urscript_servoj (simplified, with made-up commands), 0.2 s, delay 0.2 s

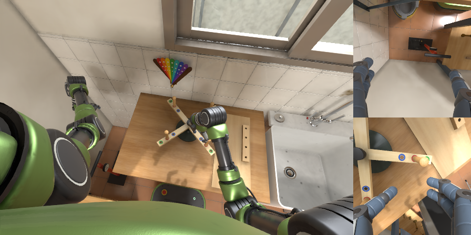R joints -26 -3 115 15 -87 151, 415 -46 242, -10 -16 -98, -54 -82 19, 50, tips 0 -34 145, 12 33 146, -12 33 147. L joints 41 33 50 -27 -113 -45, 442 594 158, 0 0 -100, -100 0 0, 126, tips 0 75 145, 12 -74 147, -12 -74 147. Torso joints 836. Camera 97 14 1002, 46 9 -88, 19 -98 0
right: servoj([-0.4457, -0.0470, 2.0036, 0.2543, -1.5140, 2.6364])
right: rq_move(153)
right: set_thumb([0.000, -0.034, 0.145])
right: set_index([0.012, 0.033, 0.146])
right: set_middle([-0.012, 0.033, 0.147])
left: servoj([0.7116, 0.5701, 0.8768, -0.4723, -1.9698, -0.7801])
left: rq_move(0)
left: set_thumb([0.000, 0.075, 0.145])
left: set_index([0.012, -0.074, 0.147])
left: set_middle([-0.012, -0.074, 0.147])
set_torso([0.836])

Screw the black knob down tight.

halt
